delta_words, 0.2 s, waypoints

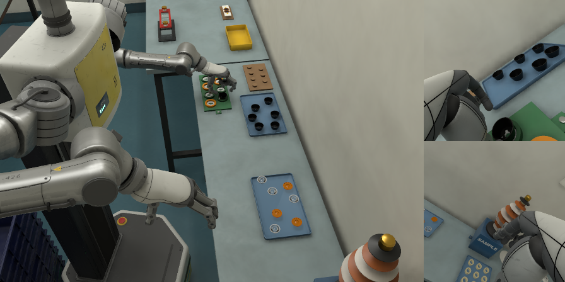R -84 679 466, 5 100 0, 100 -5 2, 104, tips 9 -10 133, 25 112 135, 7 113 135, -11 113 131. L 20 1083 1360, 23 97 -10, -97 23 0, 31, tips 14 -17 122, 16 -82 123, 7 -47 80, -11 -44 71. Base. Camera 1920, -2 71 70, 100 3 0

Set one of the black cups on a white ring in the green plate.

R right 0 cw 1 L left 1 up 9 near 1 tipleft 1 close 4t500496500i500502500m500500499r500500499 B500500500
